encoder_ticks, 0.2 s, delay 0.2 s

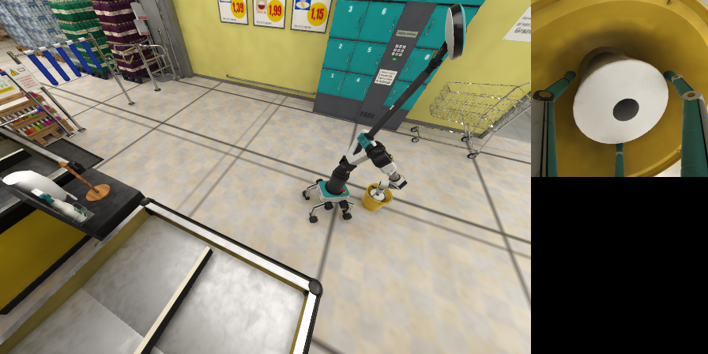R joints 65 10 -112 43 -120 28 -139, 578 -25 195, 25 11 -96, 90 33 27, 175, tips 0 -96 200, 84 49 200, -83 48 200. Torso joints 142. Base. Camera -862 -1077 1980, 6 64 -77, 100 -10 0
2786,2165,779,2543,677,2370,465,175,0,-96,200,84,49,200,-83,48,200,142,0,0,2048

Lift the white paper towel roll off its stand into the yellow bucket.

2900,2289,767,2883,513,2507,697,175,0,-96,200,84,48,200,-83,48,200,143,0,0,2048
